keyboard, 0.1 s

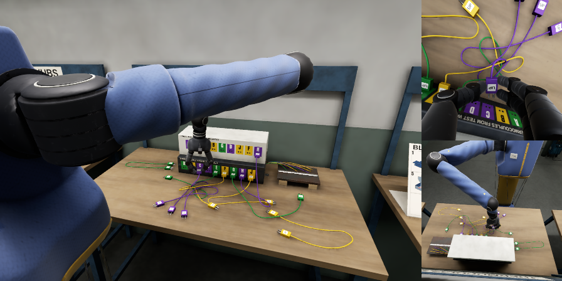R -68 569 1013, -5 100 6, -100 -5 -3, 19, tips 0 -21 175, 15 20 178, -15 21 177. Base. Camera 667, -1 38 92, 100 2 0

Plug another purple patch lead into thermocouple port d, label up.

> d8 f9 w11 e5 x15
